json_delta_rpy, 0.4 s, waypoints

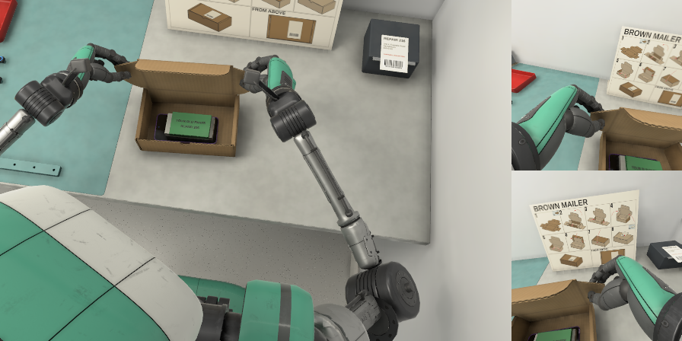R 574 -103 955, 26 63 -73, 94 -34 4, 11, tips 16 32 124, 24 57 126, 6 58 125, -10 40 66, -22 39 60. L 553 160 951, 33 -60 -73, -89 -46 -3, 6, tips 15 -36 125, 24 -55 126, 6 -57 126, -10 -41 66, -21 -39 59. Base. Camera 49 -169 1829, 34 2 -94, 14 -99 3

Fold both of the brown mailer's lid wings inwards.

{"right": {"grip": 0.00, "thumb": {"thumb_x": -0.6, "thumb_y": 8.1, "thumb_z": 0.1}, "index": {"index_x": 0.0, "index_y": -6.0, "index_z": 0.0}, "middle": {"middle_x": 0.1, "middle_y": -2.6, "middle_z": 0.3}, "ring": {"ring_x": 0.0, "ring_y": 0.1, "ring_z": -0.3}, "little": {"little_x": 0.6, "little_y": 0.5, "little_z": -0.3}}, "left": {"position": {"x": 0.1, "y": 0.0, "z": 0.0}, "grip": 0.00, "thumb": {"thumb_x": 1.9, "thumb_y": -17.0, "thumb_z": -5.5}, "index": {"index_x": -2.2, "index_y": 10.6, "index_z": -3.0}, "middle": {"middle_x": -0.4, "middle_y": 9.5, "middle_z": -3.4}, "ring": {"ring_x": 0.0, "ring_y": 0.0, "ring_z": -2.0}, "little": {"little_x": 0.1, "little_y": 0.0, "little_z": -1.0}}}
